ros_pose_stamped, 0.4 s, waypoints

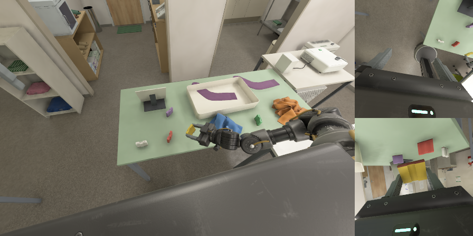R 430 -174 914, 65 59 -48, -70 71 -8, 61. L 491 398 1298, 0 0 -100, 0 -100 0, 110. Base. Head -14 56. Camera 119 -18 1544, 54 -14 -83, -24 -97 0
right_pose: {position: {x: 0.4299, y: -0.1743, z: 0.9143}, orientation: {x: -0.346, y: 0.787, z: 0.165, w: 0.483}}
right_gripper: {position: 0.0610}
left_pose: {position: {x: 0.4912, y: 0.3980, z: 1.2985}, orientation: {x: 1.000, y: 0.000, z: 0.000, w: 0.001}}
left_gripper: {position: 0.1100}
base: {forward: 0.0000, left: 0.0000, turn_left: 0.000}
head: {pan: -0.246, tilt: 0.979}

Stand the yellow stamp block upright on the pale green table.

right_pose: {position: {x: 0.4263, y: -0.1789, z: 0.8700}, orientation: {x: -0.260, y: 0.704, z: 0.217, w: 0.624}}
right_gripper: {position: 0.0512}
left_pose: {position: {x: 0.4914, y: 0.3983, z: 1.2982}, orientation: {x: 1.000, y: 0.000, z: 0.000, w: 0.000}}
head: {pan: -0.243, tilt: 0.978}
